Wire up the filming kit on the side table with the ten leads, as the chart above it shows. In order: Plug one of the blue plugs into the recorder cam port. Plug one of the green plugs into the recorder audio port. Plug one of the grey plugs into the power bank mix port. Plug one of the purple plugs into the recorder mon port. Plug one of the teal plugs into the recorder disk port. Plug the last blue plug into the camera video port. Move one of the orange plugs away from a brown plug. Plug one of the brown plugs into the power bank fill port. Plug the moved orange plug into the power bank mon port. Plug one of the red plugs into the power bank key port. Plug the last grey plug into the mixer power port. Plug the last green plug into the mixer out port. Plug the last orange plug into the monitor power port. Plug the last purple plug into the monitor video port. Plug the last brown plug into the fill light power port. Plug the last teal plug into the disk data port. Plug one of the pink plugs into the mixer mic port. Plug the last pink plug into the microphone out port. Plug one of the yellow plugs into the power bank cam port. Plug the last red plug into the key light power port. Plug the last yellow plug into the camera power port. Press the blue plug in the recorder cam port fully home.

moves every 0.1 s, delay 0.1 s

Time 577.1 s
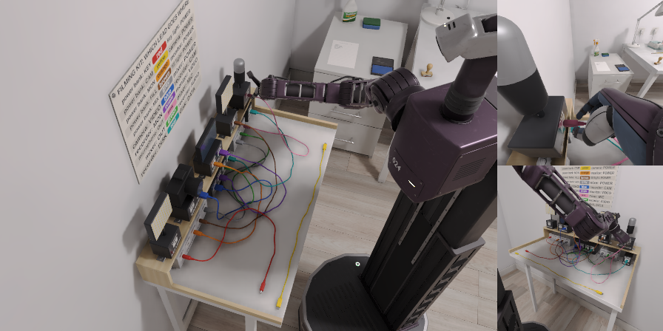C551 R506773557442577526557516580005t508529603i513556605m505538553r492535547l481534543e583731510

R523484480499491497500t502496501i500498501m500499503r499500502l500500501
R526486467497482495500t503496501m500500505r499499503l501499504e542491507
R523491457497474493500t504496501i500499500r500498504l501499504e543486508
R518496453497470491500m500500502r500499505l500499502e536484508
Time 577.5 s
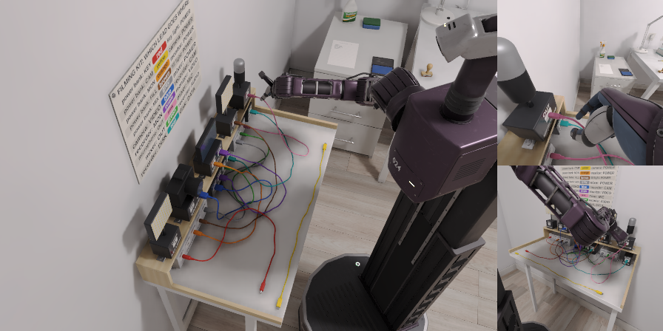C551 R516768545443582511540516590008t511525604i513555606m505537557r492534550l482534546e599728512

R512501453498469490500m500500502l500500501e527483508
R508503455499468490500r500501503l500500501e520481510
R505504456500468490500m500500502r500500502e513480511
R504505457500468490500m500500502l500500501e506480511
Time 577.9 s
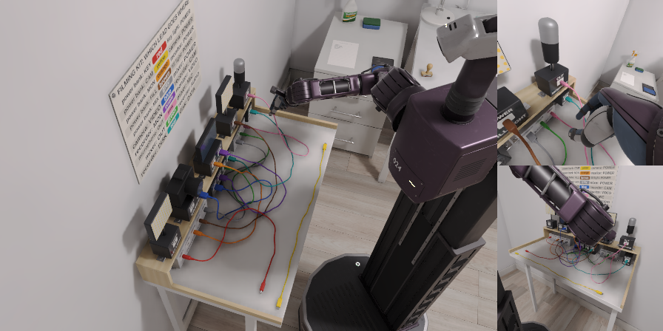C551 R521769526456589488500514599009t512524604i513555605m506537559r492534554l482533548e608721516

R503507456501468490500l500500501e500481512
R502508455503468491500m500500502r500500501l500500501e493483512
R500510452504468492500l501499502e487487511
R499511450504469492500l501500501e481491509
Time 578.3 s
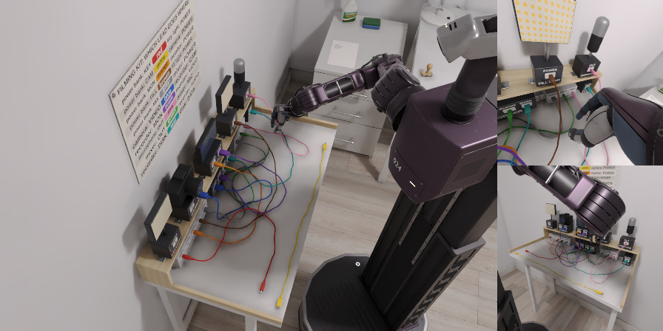C551 R523773508476594476458512590009t512524604i513555605m506537561r492534556l482533549e605714520

R500511453504475493500m500500501l501500501e478497506
R500509459503481495500e479501503
R500506471502488497500
R500503483501493499500
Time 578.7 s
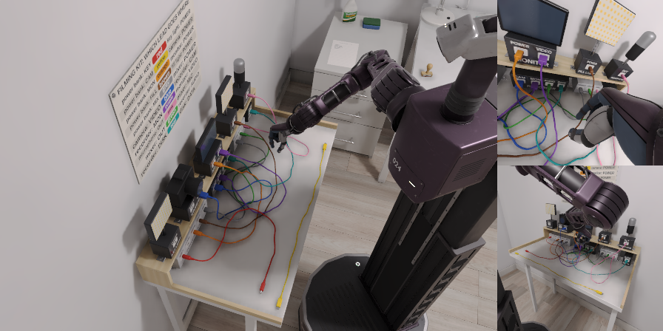C551 R523777492490597476435512575009t512524604i513555605m506537562r492534556l482533550e598714522

R500501492
hold
hold
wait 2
B501501500
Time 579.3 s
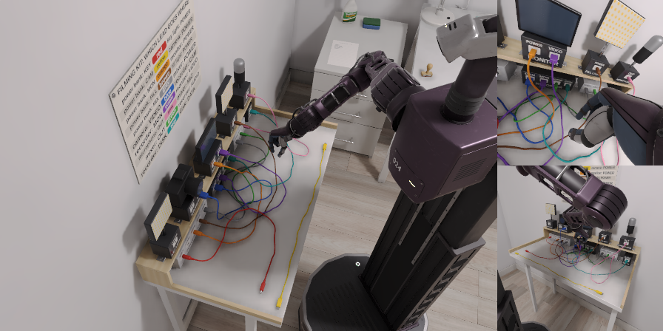C551 R523777490491597476433512573009t512524604i513555605m506537562r492534556l482533550e597715522

B505506500
B513515500
B523526500
B531535499
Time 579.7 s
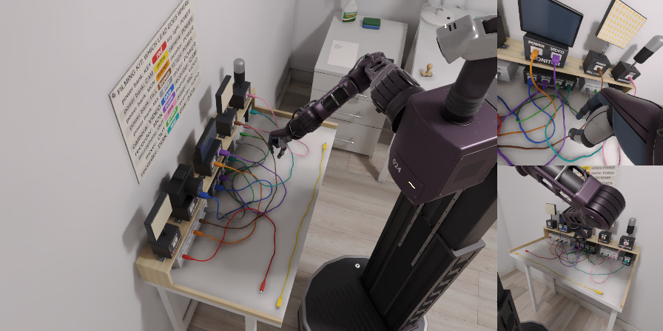C551 R522777486491596475433513573009t512524604i513555605m506537562r492534556l482533550e594715514

B536541499
R499500497 B538544499
B539545500
B536541500
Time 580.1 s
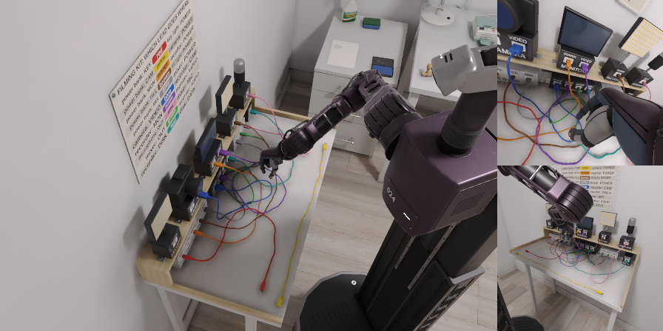C551 R514777461491597476433512573009t512524604i513555605m506537562r492534556l482533550e586715490

B531536500
B523527499
B515517499
B506507500
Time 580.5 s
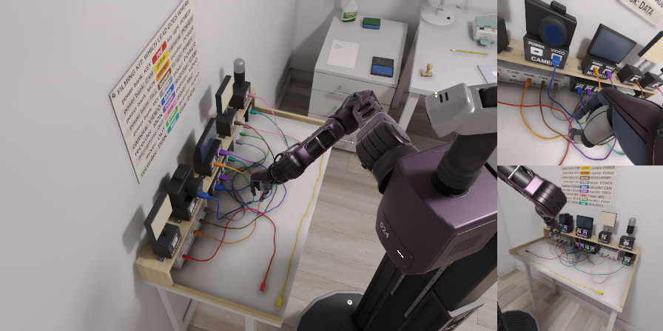C551 R507777443491597476433512574009t512524604i513555605m506537562r492534556l482533550e581715474

hold
hold
hold
hold
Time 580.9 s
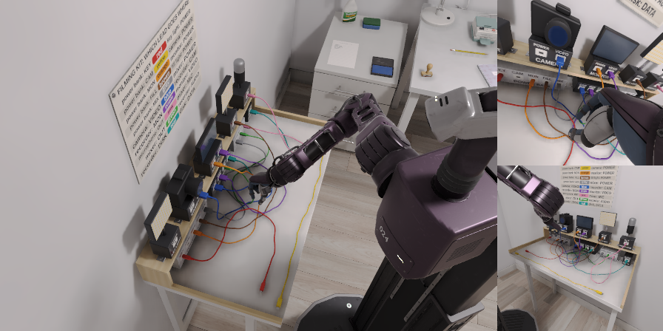C551 R507777444491597475433512574009t512524604i513555605m506537562r492534556l482533550e581715474

hold
hold
hold
hold
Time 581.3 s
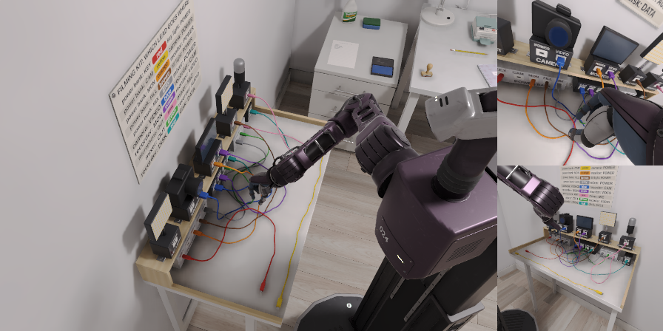C551 R507777443491597476433512574009t512524604i513555605m506537562r492534556l482533550e581715474

R501501496501497499500
R501502492502494499500
R502504486503488498500
R503505482504481497500
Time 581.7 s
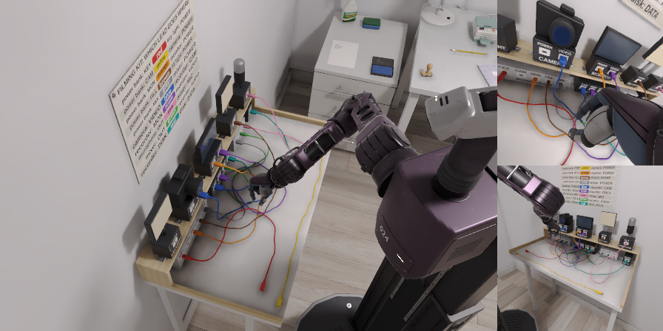C551 R508778441493597477429512570009t512524604i513555605m506537562r492534556l482533550e579714475

R505507479506475496500
R506508477508471496500e476487507
R505507477509469496500
R504506478509468497500
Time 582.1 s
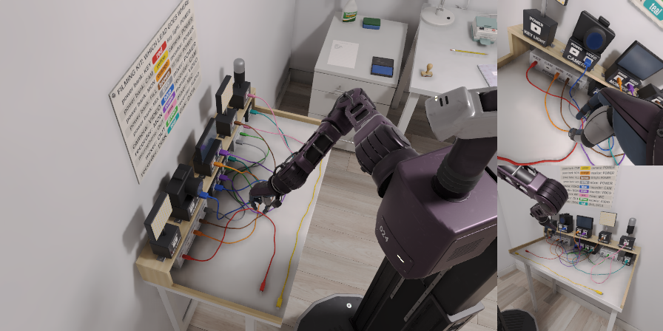C551 R510781433505599486410510541009t512524604i513555605m506537562r492534556l482533550e571710477

R504506479510468498500
R505506480510468500500
R506506481509469501500
R506506482509468502500
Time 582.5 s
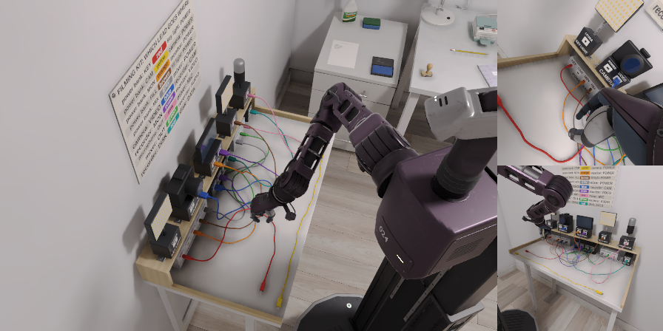C551 R512783426509600504400509499009t512524604i513555605m506537562r492534556l482533550e563708477

R506506482509469502500
R505506483509469503500
R505505483508469505500
R506505484507468506500
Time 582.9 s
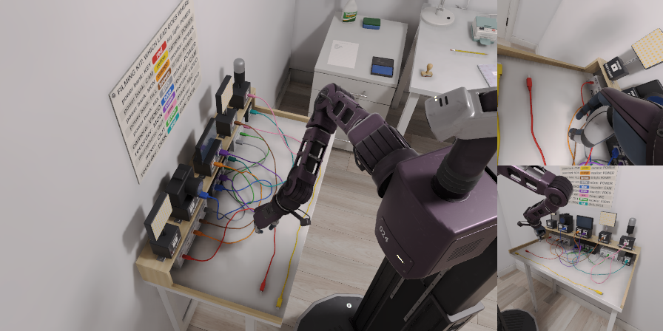C551 R514786419499598519410508457009t512524604i513555605m506537562r492534556l482533550e559709476

R507506484507468506500
R506506484506468507500
R506506485505469508500
R507505485504469508500
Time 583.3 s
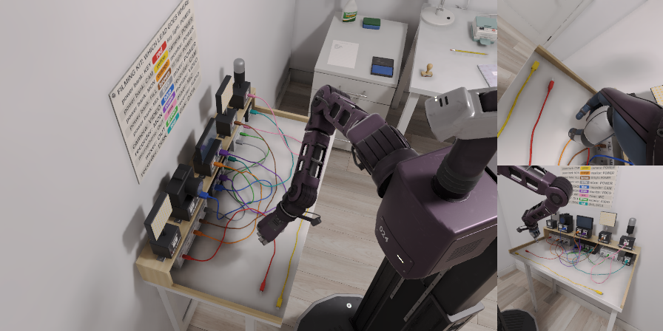C551 R516788413479595524438506422009t512524604i513555605m506537562r492534556l482533550e557709476

R507505486504469509500
R506506486503468509500
R506506486501468509500
R506506486500469509500
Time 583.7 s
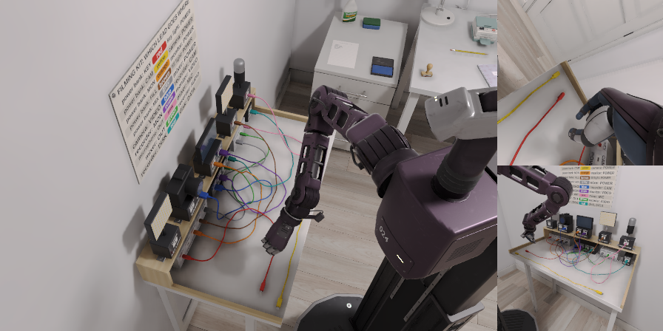C551 R518790408459590514477505403009t512524604i513555605m506537562r492534556l482533550e555708475

R506506486499469510500
R505506486498469510500
R505506487497468509500
R505507486497468508500
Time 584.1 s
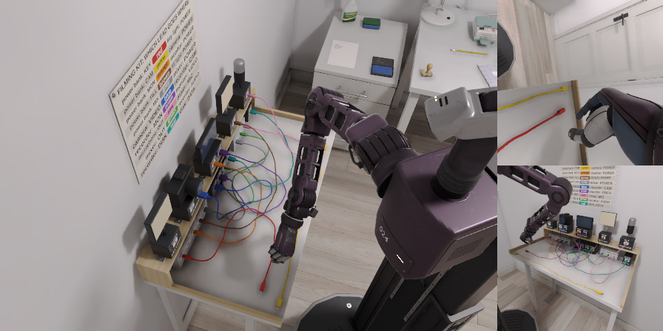C551 R520792402445583491521503402009t512524604i513555605m506537562r492534556l482533550e552709474

R505507485496469508500
R505507485494468508500
R505507485493468507500
R504508483493468506500
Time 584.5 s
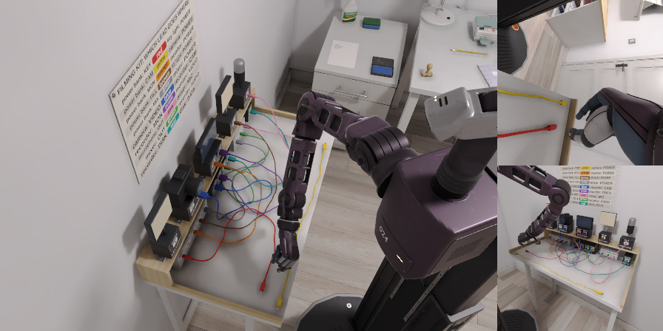C551 R523795395446574460561502421009t512524604i513555605m506537562r492534556l482533550e546712470

R504509481493469505500
R505510480492469504500
R504511481493473503500
R504513483494477502500
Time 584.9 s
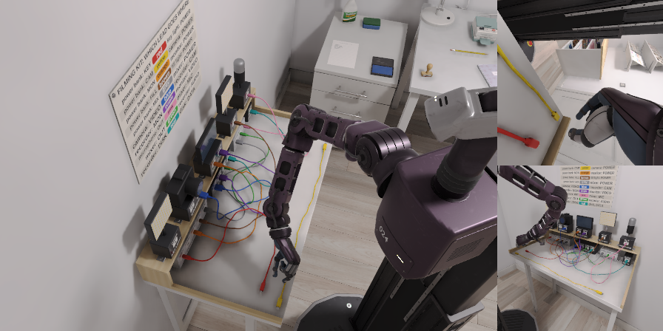C551 R525799387465565432589500454009t512524604i513555605m506537562r492534556l482533550e541720462

R503512489496486501500
R502510494
R501506497
hold
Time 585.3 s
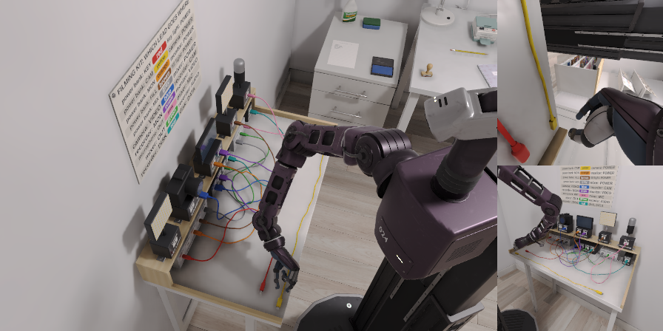C551 R526803383476561424595500470009t512524604i513555605m506537562r492534556l482533550e539726457

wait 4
R500500500
hold
R500500500
hold
hold
R499505495
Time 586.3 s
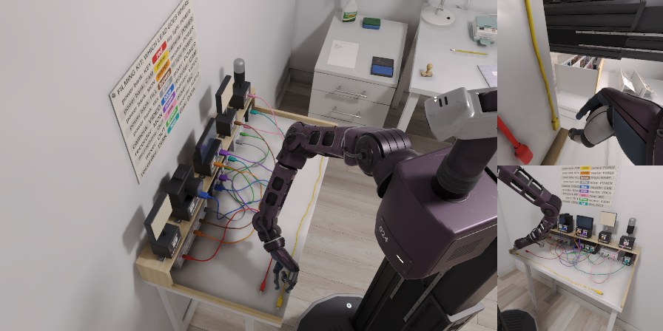C551 R526803383476561425595500470009t512524604i513555605m506537562r492534556l482533550e539726457

R497510490501500501500
R497515489
R497517491501500501500
R499515495
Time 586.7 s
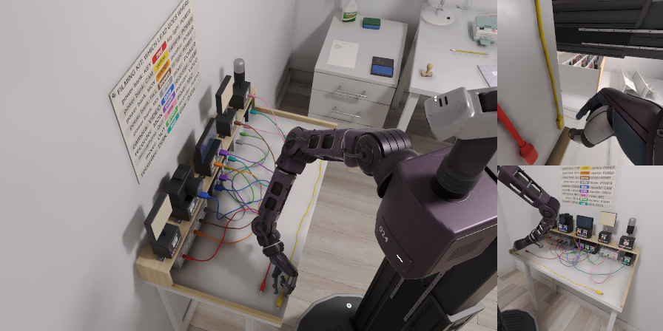C551 R525808380476562425595501470009t512524604i513555605m506537562r492534556l482533550e539730452

R500511498
R500508500
R500507500500500501500
hold
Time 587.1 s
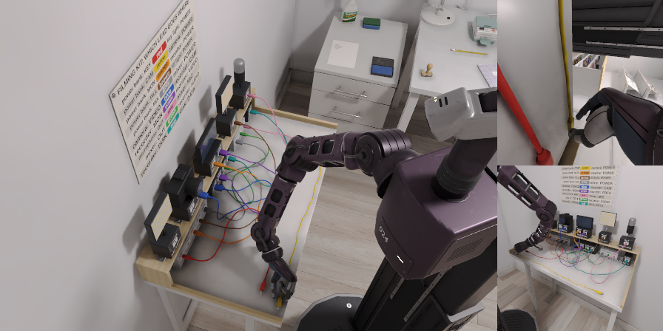C551 R525813380475562425595501470009t512524604i513555605m506537562r492534556l482533550e539733450

hold
hold
R500501499
hold
hold
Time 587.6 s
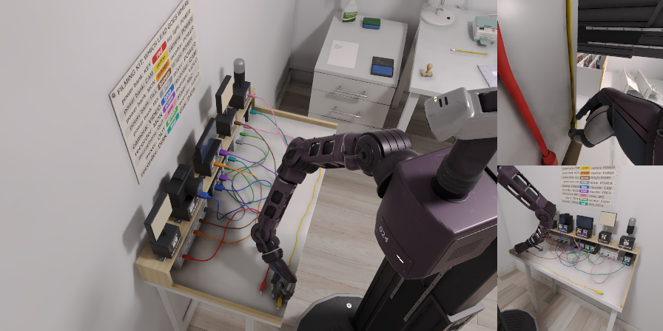C551 R525814379475561425595502470009t512524604i513555605m506537562r492534556l482533550e540733449

hold
hold
R501501500
hold
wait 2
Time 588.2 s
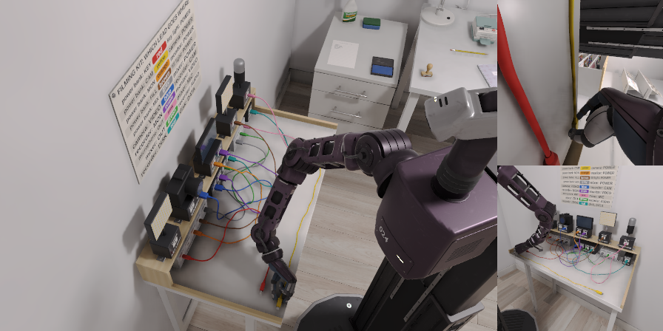C551 R525814380475561425595502470009t512524604i513555605m506537562r492534556l482533550e540733449

hold
Rt500504500i500496500
R500500499500500499500
Ri500496500
Rt501503500i501495500
Rt501503500i501495500
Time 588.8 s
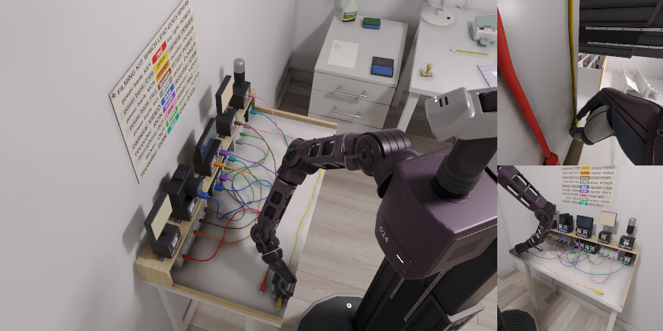C551 R525814380476561425595501470004t512528604i513552605m506537562r492534556l482533550e540733449

Rt501502500i501496499
Rt501510497i502488496m500500498r500500498l500500499
Rt502518493i504481492m500500497l500500498
Rt502521491i504479490r500500497
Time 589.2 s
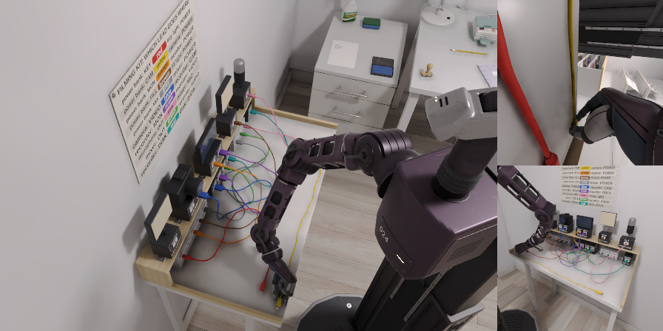C551 R525813379476561424595501470001t513530604i516550606m506537561r492534554l482533549e540733449

Rt502521491i502478489m500500497l500500498
Ri499479490r500500498l501500498
Rt506520492m500500498r500500498l502498500
hold
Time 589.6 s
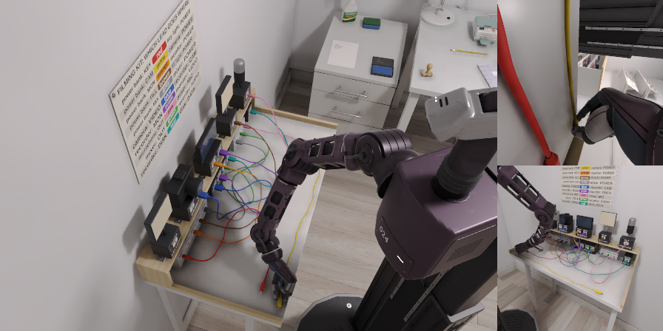C551 R525814380476561425595501470000t509530604i513549605m506537558r492534552l483533547e540733449

hold
Rt505521491l501499501
hold
Rt504521491i504478490
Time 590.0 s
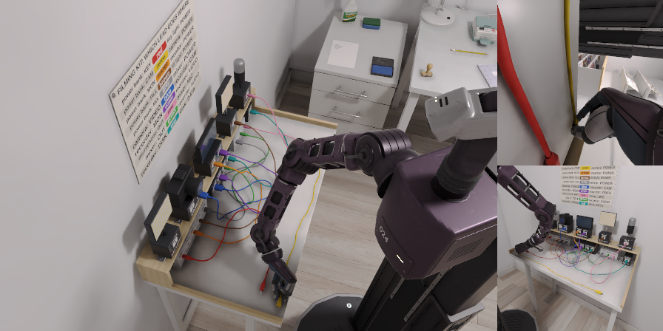C551 R525814380476561425595501470001t510530604i513549605m506537557r492534552l484531548e540733449

hold
hold
hold
hold
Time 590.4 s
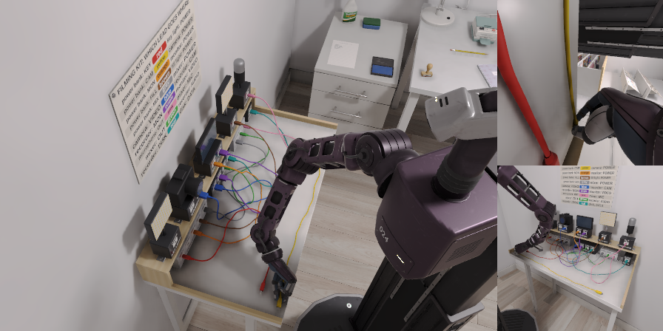C551 R525814379476561425595501470000t509530604i514549605m506537557r492534552l484531548e540733449

Rt503514495i502485494l499500500
Rt501503499i501496499l499500500
Rt500498500i500501500l501500500
Rt501497500i500504500l501500500
